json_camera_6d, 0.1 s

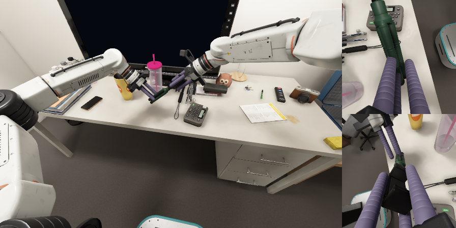R 19 -142 640, -72 40 57, -15 -89 43, 41. L -91 -93 708, 66 60 45, -17 71 -69, 21. Camera 598, 0 -70 -72
{"right": {"position": [0.019, -0.142, 0.640], "rotation": [-0.675, -0.229, -0.701, -0.149, -0.889, 0.433], "gripper": 0.041}, "left": {"position": [-0.091, -0.093, 0.708], "rotation": [0.732, -0.378, -0.567, -0.167, 0.706, -0.688], "gripper": 0.021}}

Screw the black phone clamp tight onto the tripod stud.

{"right": {"position": [0.019, -0.143, 0.639], "rotation": [-0.682, -0.538, -0.496, 0.106, -0.743, 0.661], "gripper": 0.032}, "left": {"position": [-0.091, -0.093, 0.708], "rotation": [0.731, -0.377, -0.569, -0.170, 0.707, -0.686], "gripper": 0.017}}
